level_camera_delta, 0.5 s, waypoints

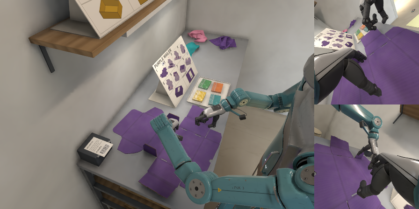R 210 783 667, -34 93 -14, -93 -36 -12, 29, tips 16 17 107, 16 77 107, 6 44 75. L 57 812 635, 0 100 0, -39 0 -92, 96, tips 15 12 123, 21 -105 124, 4 -106 125. Base. Camera 1667, -1 68 73, 100 2 0

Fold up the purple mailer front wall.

R535550406506509485501t501499500i500500500m500500500 L514562521500509500500t501500500i500500500m500500500 B500500500
